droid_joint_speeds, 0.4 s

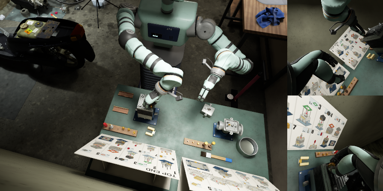R joints 121 12 -88 50 127 -130 158, 596 39 206, 0 -1 -100, 60 -80 0, 8, tips 12 28 104, 20 50 105, 5 48 105. L joints 39 64 6 132 84 -92 60, 508 262 241, 41 -13 -90, -86 26 -43, 37, tips 12 -14 105, 17 -64 105, 4 -64 106. Torso joints 186. Base. Camera 933 94 969, -45 -12 -89, -24 97 -1

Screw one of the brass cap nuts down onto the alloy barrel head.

[-0.51, 0.68, 0.69, 1.16, -1.20, 1.02, -1.99, 0.79, -0.003, -0.015, -0.002, 0.000, 0.012, 0.000, 0.000, 0.010, 0.000, -0.03, 0.00, 0.03, 0.00, 0.01, 0.01, -0.02, 0.54, 0.000, 0.000, 0.000, 0.000, 0.000, 0.000, 0.000, 0.000, 0.000, 0.000, 0.000, 0.000, 0.000]
